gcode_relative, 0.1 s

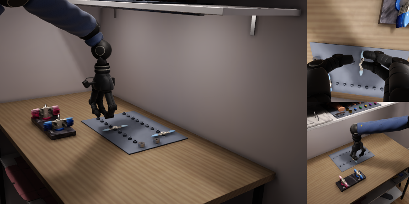R 589 -766 80, -5 -6 -100, 60 79 -8, 21, tips 0 -23 159, 15 21 160, -15 21 160. Base. Camera -592 -1293 534, 92 26 -29, 28 -96 3

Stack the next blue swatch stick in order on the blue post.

G91 G1 X7.2 Y-23.5 Z-4.1 A0.1 B-0.1 C0.0 S21.1
